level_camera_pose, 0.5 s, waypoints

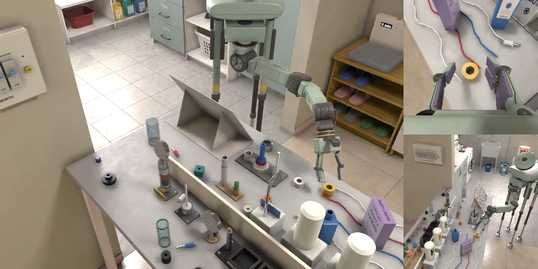R 474 981 938, 10 74 -66, -99 0 -14, 64. Base. Camera 1944, -1 64 77, 100 1 0
R618745485510574434401500486064 B500500500

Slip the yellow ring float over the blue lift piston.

R619757483
